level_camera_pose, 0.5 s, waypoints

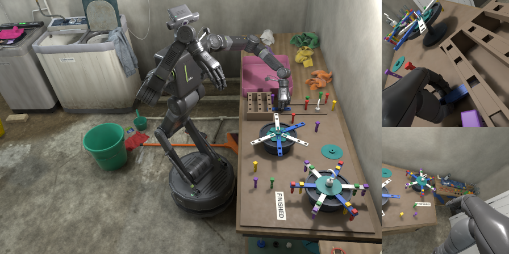R 5 751 1131, 0 100 0, 75 0 -67, 96, tips 15 -12 123, 21 106 124, 4 106 125, -13 107 122, -28 104 102. L 426 1323 1606, 0 100 0, 13 0 99, 16, tips 15 -32 124, 24 -63 125, 6 -63 125, -10 -40 61, -21 -40 55. Base. Camera 1352, -8 66 75, 99 12 0
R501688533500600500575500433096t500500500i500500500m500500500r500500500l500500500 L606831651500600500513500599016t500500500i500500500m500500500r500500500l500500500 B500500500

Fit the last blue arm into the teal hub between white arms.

L616816649500600500514500599001t502481494i498510497m500510496r500499496l500499496
